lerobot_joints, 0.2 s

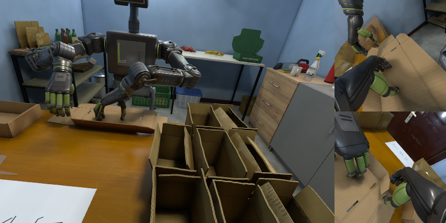R joints 69 40 -60 103 51 -77 39, 561 -148 53, 7 1 -100, 96 27 7, 46, tips 14 16 124, 20 74 125, 4 78 125, -12 79 122, -28 81 109. L joints 76 22 -70 77 96 -71 -39, 521 6 17, 0 0 -100, -4 100 0, 66, tips 16 -9 124, 21 -86 125, 4 -93 125, -12 -90 122, -27 -91 108. Torso joints 233. Base. Camera 1134 191 384, -89 5 -46, 0 99 11
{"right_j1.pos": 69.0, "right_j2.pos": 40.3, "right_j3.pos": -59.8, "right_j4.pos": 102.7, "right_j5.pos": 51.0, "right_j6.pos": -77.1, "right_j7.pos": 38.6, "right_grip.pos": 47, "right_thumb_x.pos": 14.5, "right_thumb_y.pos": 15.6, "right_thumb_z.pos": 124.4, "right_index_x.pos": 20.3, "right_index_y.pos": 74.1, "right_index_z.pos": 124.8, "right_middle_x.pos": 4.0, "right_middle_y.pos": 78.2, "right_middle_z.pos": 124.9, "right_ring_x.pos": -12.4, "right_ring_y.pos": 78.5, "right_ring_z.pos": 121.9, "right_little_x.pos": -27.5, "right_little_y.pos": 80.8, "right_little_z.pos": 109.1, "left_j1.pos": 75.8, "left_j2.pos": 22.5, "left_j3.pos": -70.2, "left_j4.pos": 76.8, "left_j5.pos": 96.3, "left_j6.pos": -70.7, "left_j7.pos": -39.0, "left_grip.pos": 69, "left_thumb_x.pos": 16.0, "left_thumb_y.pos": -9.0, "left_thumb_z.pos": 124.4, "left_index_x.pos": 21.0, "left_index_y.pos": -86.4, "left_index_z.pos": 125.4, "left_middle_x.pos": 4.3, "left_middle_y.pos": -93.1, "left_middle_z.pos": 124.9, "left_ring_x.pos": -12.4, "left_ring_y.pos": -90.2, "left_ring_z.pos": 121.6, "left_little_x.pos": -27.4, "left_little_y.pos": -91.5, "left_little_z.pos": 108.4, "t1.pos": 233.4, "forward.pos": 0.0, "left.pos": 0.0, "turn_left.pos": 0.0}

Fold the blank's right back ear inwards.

{"right_j1.pos": 67.2, "right_j2.pos": 37.9, "right_j3.pos": -61.1, "right_j4.pos": 107.0, "right_j5.pos": 42.7, "right_j6.pos": -78.4, "right_j7.pos": 47.3, "right_grip.pos": 45, "right_thumb_x.pos": 14.5, "right_thumb_y.pos": 15.6, "right_thumb_z.pos": 124.5, "right_index_x.pos": 20.4, "right_index_y.pos": 70.4, "right_index_z.pos": 124.4, "right_middle_x.pos": 4.0, "right_middle_y.pos": 78.0, "right_middle_z.pos": 124.5, "right_ring_x.pos": -12.4, "right_ring_y.pos": 78.7, "right_ring_z.pos": 121.9, "right_little_x.pos": -27.5, "right_little_y.pos": 81.0, "right_little_z.pos": 109.0, "left_j1.pos": 74.6, "left_j2.pos": 22.6, "left_j3.pos": -70.8, "left_j4.pos": 76.5, "left_j5.pos": 95.6, "left_j6.pos": -69.9, "left_j7.pos": -39.4, "left_grip.pos": 50, "left_thumb_x.pos": 15.0, "left_thumb_y.pos": -14.0, "left_thumb_z.pos": 124.4, "left_index_x.pos": 21.0, "left_index_y.pos": -84.4, "left_index_z.pos": 125.4, "left_middle_x.pos": 4.3, "left_middle_y.pos": -87.1, "left_middle_z.pos": 124.9, "left_ring_x.pos": -12.5, "left_ring_y.pos": -90.6, "left_ring_z.pos": 121.6, "left_little_x.pos": -27.3, "left_little_y.pos": -91.8, "left_little_z.pos": 108.4, "t1.pos": 233.0, "forward.pos": -0.1, "left.pos": 0.1, "turn_left.pos": 0.0}
